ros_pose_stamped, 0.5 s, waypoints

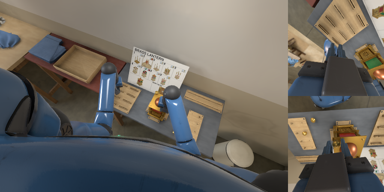R 395 -35 193, 0 0 -100, 7 100 0, 31. L 450 298 189, 0 0 -100, 42 -91 0, 13. Base. Camera 91 16 948, 43 12 -89, 26 -97 0
right_pose: {position: {x: 0.3955, y: -0.0354, z: 0.1928}, orientation: {x: 0.034, y: 0.999, z: 0.001, w: 0.002}}
right_gripper: {position: 0.0313}
left_pose: {position: {x: 0.4498, y: 0.2976, z: 0.1889}, orientation: {x: 0.976, y: 0.216, z: 0.001, w: 0.000}}
left_gripper: {position: 0.0133}
base: {forward: 0.0000, left: 0.0000, turn_left: 0.000}

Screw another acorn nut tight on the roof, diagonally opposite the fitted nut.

right_pose: {position: {x: 0.3956, y: -0.0352, z: 0.1929}, orientation: {x: -0.087, y: 0.996, z: 0.001, w: 0.001}}
right_gripper: {position: 0.0203}
